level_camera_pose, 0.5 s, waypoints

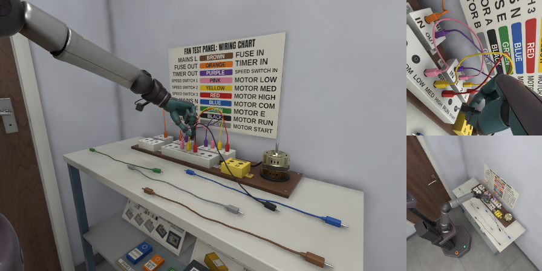R -43 171 706, 47 82 -32, 61 -4 79, 1, tips 15 36 124, 16 58 125, 6 45 62, -10 43 56, -22 42 51. Base. Camera 302, 0 25 97, 100 0 0
R489543427547582468561496579001t500500500i500500500m500500500r500500500l500500500 B500500500

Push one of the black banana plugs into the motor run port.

R497552429560568458561495579000t501512496i502488496
